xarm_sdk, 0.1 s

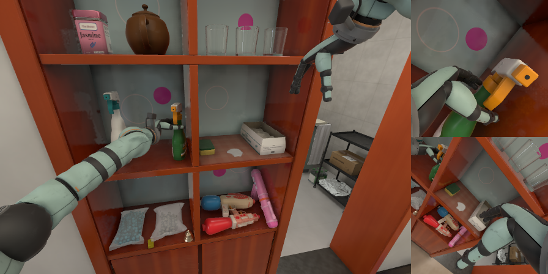R 433 -312 1499, 0 0 -100, 100 0 0, 81, tips 13 -10 103, 18 89 104, 3 90 105. L 737 -30 1342, 34 -94 -9, -94 -34 0, 60, tips 13 -3 105, 18 -76 106, 4 -75 105. Head -10 22. Camera 93 -18 1558, 90 -17 -39, -18 -98 0
right.set_servo_cartesian([433.1, -312.0, 1499.2, -179.9, -0.1, 89.9])
right.set_gripper_position(850)
right.move_thumb(12.6, -10.3, 103.3)
right.move_index(17.8, 89.0, 104.3)
right.move_middle(3.4, 89.6, 105.3)
left.set_servo_cartesian([736.5, -29.9, 1342.3, -177.9, -84.8, -72.0])
left.set_gripper_position(632)
left.move_thumb(12.9, -3.0, 104.9)
left.move_index(17.9, -75.5, 105.8)
left.move_middle(3.5, -75.4, 105.5)
head.move(-10.5, 22.0)

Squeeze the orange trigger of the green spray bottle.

right.set_servo_cartesian([433.1, -312.4, 1499.1, -180.0, -0.1, 90.0])
left.set_servo_cartesian([736.6, -30.2, 1342.2, -178.4, -84.9, -71.5])
left.set_gripper_position(524)
left.move_thumb(12.9, -9.5, 104.9)
left.move_index(17.9, -69.5, 105.8)
left.move_middle(3.6, -66.9, 105.4)
